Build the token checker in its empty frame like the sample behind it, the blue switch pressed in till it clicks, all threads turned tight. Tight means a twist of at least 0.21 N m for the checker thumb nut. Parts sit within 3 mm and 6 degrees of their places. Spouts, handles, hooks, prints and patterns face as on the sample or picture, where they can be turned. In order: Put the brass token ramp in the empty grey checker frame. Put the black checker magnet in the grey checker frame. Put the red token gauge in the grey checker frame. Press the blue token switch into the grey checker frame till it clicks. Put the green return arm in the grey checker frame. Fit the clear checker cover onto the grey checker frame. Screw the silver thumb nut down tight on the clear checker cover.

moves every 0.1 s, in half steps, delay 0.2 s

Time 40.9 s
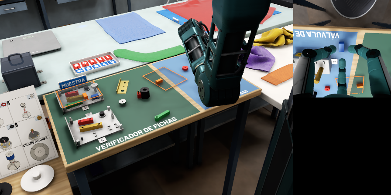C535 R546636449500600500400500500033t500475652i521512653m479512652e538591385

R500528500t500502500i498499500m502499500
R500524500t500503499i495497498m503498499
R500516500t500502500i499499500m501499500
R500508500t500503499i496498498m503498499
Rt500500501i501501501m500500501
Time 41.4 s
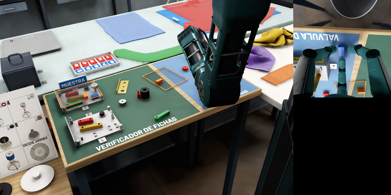C535 R546642450500600500400500500030t500477652i520511652m480512652e538591385

hold
Rt500501501i500500501m501500501
Rt500505500i496498500m504498500
Rt500506500m505497500
Rt500506500i496497500m505497500
Rt500506500i496498500m505497500
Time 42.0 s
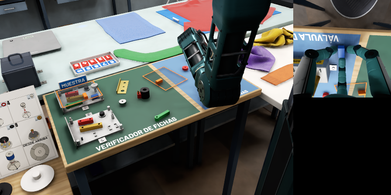C535 R546644450500600500400500500025t500480653i518510652m482510653e538591385

Rt500504498i496498498m504498498
Rt500509495i489494494m511494493
Rt500514492i482490489m518490488
Rt500515492i481489488m519489488
Ri482490489m517490490
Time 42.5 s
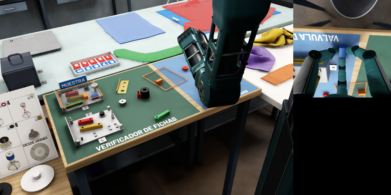C535 R546643450500600500400500500017t500484653i515509652m485508653e538591385

hold
hold
R500480500500498500500
R495460499501494502500
R483440494501482502500
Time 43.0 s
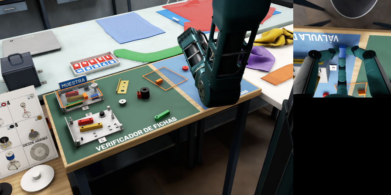C535 R546643450500600500400500500015t500485652i514508652m487508651e538591385

R466436485499470503500
R437444475499458503500
R408460466499450505500
R390478458499446505500
R383492455497444506500
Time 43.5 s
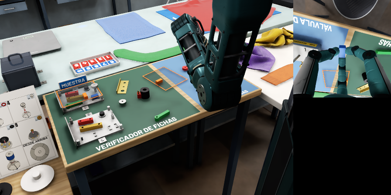C535 R536629446498600500403498476015t500485652i514508652m487508651e537591382

R382500453497444506500
R382502456497446506500
R382502456497446506500
R380502457494444506500
R380502457494444506500
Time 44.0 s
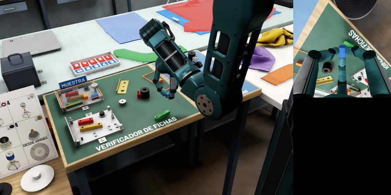C535 R507627433495600496426494433015t500485652i514508652m487508651e536592376

R380502457494444506500
R383502457494446506500
R388504459494450506500
R400512463495454503500
R415522469495458503500
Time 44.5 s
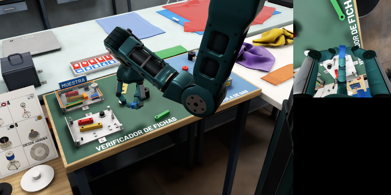C535 R474628420496599489471488405015t500485652i514508652m487508651e525590379

R438534476495466503500
R459544485498474504500
R480544493499484503500
R495534499498492501500
R500520500
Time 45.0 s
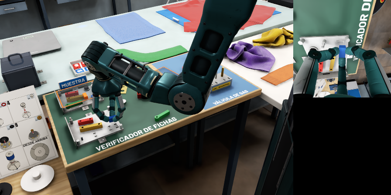C535 R460636414499599485498485401015t500485652i514508652m487508651e519589379

hold
hold
hold
R500504500503496501500
R501510502503494501500
R502510503500494500500
